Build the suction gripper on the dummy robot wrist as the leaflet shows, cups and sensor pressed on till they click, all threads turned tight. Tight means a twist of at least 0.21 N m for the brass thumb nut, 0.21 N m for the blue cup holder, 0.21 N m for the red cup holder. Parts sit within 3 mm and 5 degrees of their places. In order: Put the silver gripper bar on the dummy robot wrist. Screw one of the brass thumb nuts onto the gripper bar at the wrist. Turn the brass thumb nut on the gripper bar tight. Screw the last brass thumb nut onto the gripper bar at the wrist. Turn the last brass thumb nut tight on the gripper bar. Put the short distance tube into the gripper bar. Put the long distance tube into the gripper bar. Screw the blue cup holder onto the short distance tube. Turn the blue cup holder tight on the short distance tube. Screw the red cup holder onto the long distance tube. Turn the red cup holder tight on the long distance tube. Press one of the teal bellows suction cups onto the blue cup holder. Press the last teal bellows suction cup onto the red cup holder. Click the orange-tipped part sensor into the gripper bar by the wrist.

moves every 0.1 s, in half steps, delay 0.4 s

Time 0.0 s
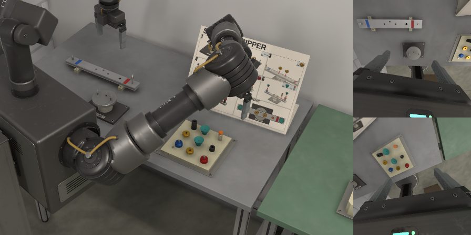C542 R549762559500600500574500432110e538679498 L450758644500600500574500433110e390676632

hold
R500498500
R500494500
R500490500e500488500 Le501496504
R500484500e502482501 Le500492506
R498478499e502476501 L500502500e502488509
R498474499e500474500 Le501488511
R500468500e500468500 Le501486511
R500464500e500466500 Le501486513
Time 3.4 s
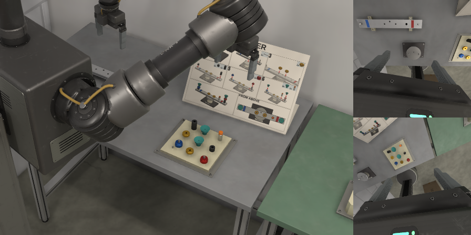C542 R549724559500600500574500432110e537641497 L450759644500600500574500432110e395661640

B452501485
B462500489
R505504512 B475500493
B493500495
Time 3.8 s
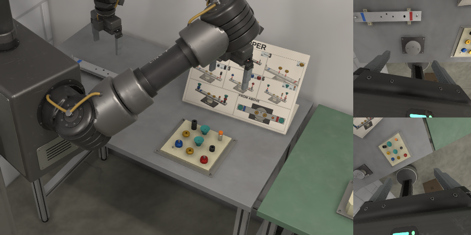C542 R543725546499600499571500430110e528641483 L447760634500600499572500430110e389660631

B506500488
B513500475
R506502493 L505498495 B518499460
L500490485 B523499447
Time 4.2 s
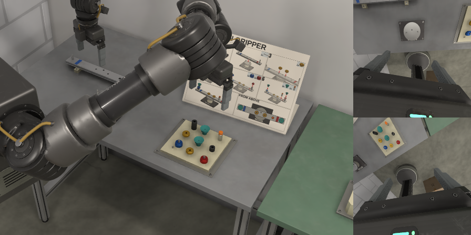C542 R529722523501600501569500427110e516641466 L436757616501600501569500427110e383661619

B527499439
R504500495 B530498433
L507506506 B532498428
B532498430
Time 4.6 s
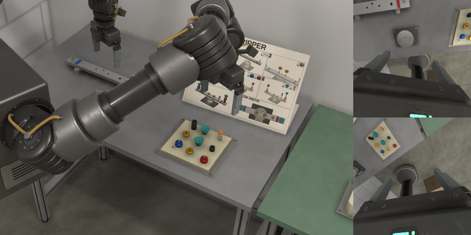C542 R540724516500600499561500421110e520641456 L456759617500600500562499421110e406661622

B530498436
B526499442
B521499452
B515499465
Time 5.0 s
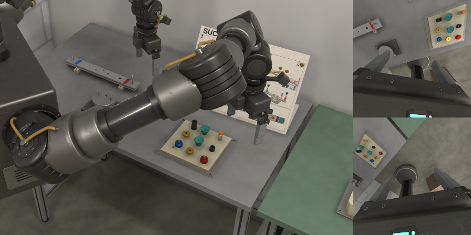C542 R555724490500600500544500410110e523641435 L495759606500600500544500410110e447661622

R495496505 L493498504 B509500479
R497498510
L493500509
hold
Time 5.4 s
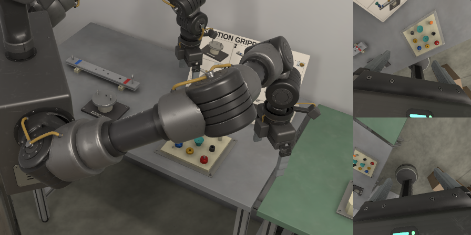C542 R564724466500600500528500404110e523641420 L523758591500600500529500404110e476661616

R496498499
hold
hold
hold
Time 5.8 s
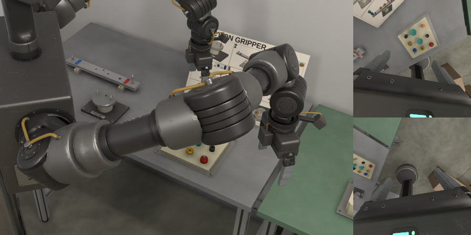C542 R564724465500600500526500404110e523641419 L526759590500600500527500404110e477661616

hold
hold
R498498501
hold
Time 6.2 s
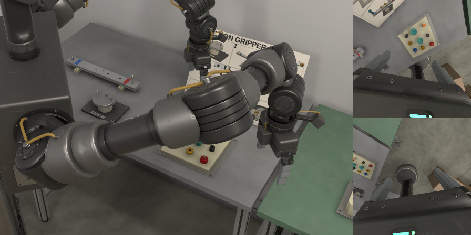C542 R564724464500600500526500404110e523641419 L526758589500600500527500404110e477661616

L492504508500502500460
L467516530500508500460e471532546
L441528556500514500460e448550573
R497498503 L420536577500518500464
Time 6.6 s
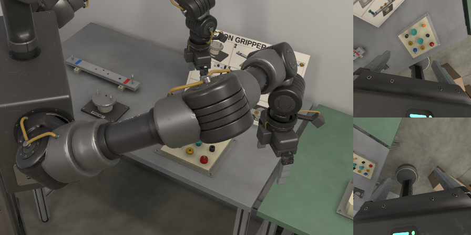C542 R564723465500600500526500404110e523641419 L526758590500600500527500404110e477661616

L412538585500522500500
L407542586500522500500
L411540581500522500500e406540569
L411540579499522502500
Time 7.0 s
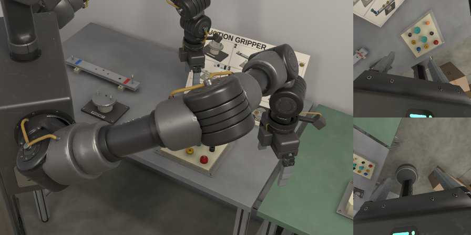C542 R565724464500600500526500404110e523641419 L518762597500600500520500402073e468668628

L413540581499522502500
L412542583500522500500e398542544
L412542585500522500500e391546540
L407542586500522500500e394540530
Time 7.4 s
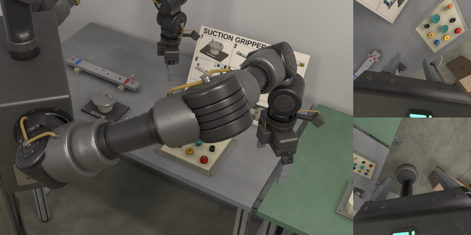C542 R564723465500600500526500404110e523641419 L502770613501600500506500400058e454673640

L412538583500520500500e398536523
L413540581502520501500e402536516
L410540583502522501500
L413540581502522501500
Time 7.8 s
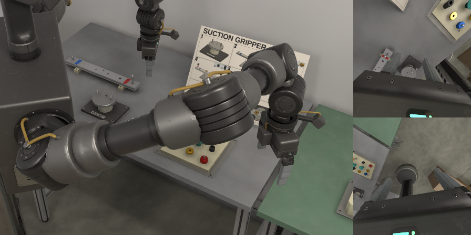C542 R564724465500600500526500404110e523642419 L484779630500600499490499401058e433682650

L412540583500522500500
L410542583500522500500
L412540583501522498500
L418538579502520499500
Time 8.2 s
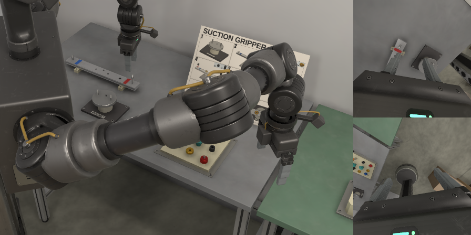C542 R564724464500600500526500404110e523641419 L465787648500600500475500403058e412689653

L429536567502518501500
L447538549502514501500
L468540533500508500500
L483542516500504500500
